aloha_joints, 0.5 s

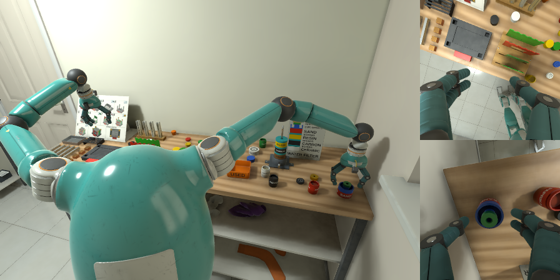R joints 103 80 128 66 65 70 6, 105 -788 64, 1 -2 -100, 53 85 -1, 74, tips 0 -46 145, 12 44 146, -12 45 147. L joints 103 69 -56 91 -86 99 -52, 546 245 284, 25 -5 -97, -16 -99 1, 70, tips 0 44 145, 12 -43 146, -12 -43 146. Torso joints 458. Base. Camera -529 -148 708, 87 -11 -49, -16 -99 -6
[1.793, 1.210, -0.976, 1.596, -1.505, 1.734, -0.914, 0.55, 0.000, 0.044, 0.145, 0.012, -0.043, 0.146, -0.012, -0.043, 0.146, 1.804, 1.388, 2.237, 1.159, 1.140, 1.220, 0.109, 0.58, 0.000, -0.046, 0.145, 0.012, 0.044, 0.146, -0.012, 0.045, 0.147, 0.458, 0.000, 0.000, 0.000]

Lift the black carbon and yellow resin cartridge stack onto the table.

[1.794, 1.211, -0.976, 1.597, -1.505, 1.734, -0.913, 0.56, 0.000, 0.044, 0.146, 0.012, -0.042, 0.146, -0.012, -0.042, 0.146, 2.112, 1.177, 1.926, 1.581, 1.277, 1.224, -0.113, 0.59, 0.000, -0.047, 0.145, 0.012, 0.045, 0.146, -0.012, 0.046, 0.147, 0.458, 0.000, 0.000, 0.000]
